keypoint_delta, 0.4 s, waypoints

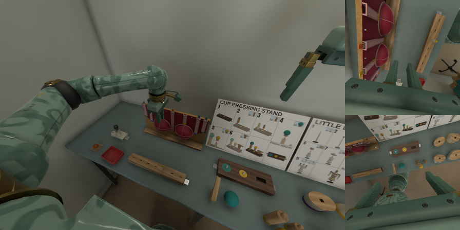R 310 138 199, 0 100 0, 93 0 -37, 110. L -59 387 402, 1 100 2, -38 2 -92, 22. Base. Head 22 42. Camera 637, 0 67 74, 100 0 0

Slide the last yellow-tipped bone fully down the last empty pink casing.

R500500500500500500500500500 L512595370499499497499499497 B500500500 E499499
